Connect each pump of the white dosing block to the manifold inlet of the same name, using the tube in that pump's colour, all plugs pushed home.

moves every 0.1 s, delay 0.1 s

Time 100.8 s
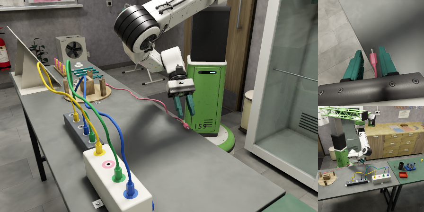C525 R522604454519571432403502476034e483525426

R501512501
R500516501
R500517500
R500515500
R500512500500501500466e498506506
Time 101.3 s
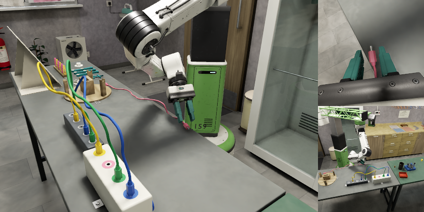C525 R522611454518571432403502477034e484529428

R500508501
R500505501500500500500
hold
hold
hold
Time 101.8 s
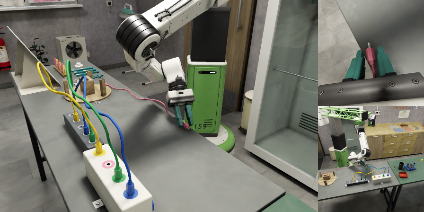C525 R522614454517570431403502477024e484531429

hold
hold
hold
R501497499501498501500
R501492498502496504500
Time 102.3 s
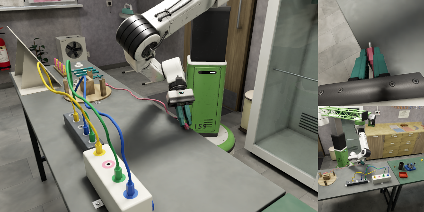C525 R522614455518571431403502477015e484531429

R497483494503493508500
R493476490504491511500
R490476485505489513500
R488480481505489514500
R486483479505488514500e523461467
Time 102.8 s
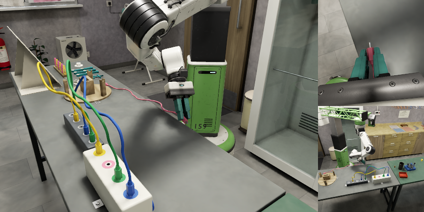C525 R519605449514578440408487462015e488520418

R485485478505488515500e526461469
R485487477505489515500
R485488476505489514500
R484489476505488514500
R484489476505488514500
